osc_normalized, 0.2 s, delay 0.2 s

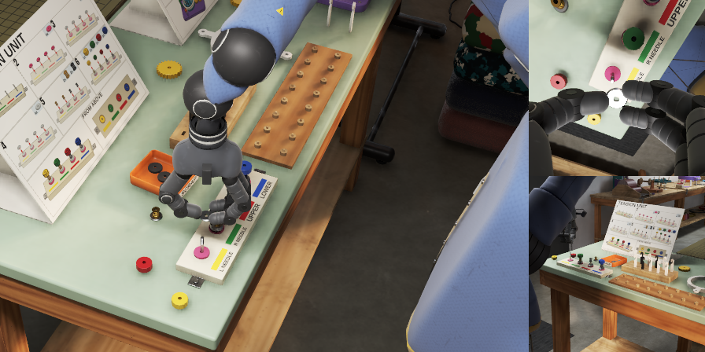R 531 234 976, 0 0 -100, -81 -58 0, 11, tips 0 -20 159, 15 14 160, -15 14 160. Base. Camera -86 1071 2071, 37 -62 -69, -82 -56 6

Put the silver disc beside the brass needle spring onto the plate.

[0.017, 0.013, -0.139, 0.000, 0.000, 0.000, 1.00, 0.000, 0.000, 0.000, 0.000, 0.000, 0.000, 0.000, 0.000, 0.000, 0.000, 0.000, 0.000]
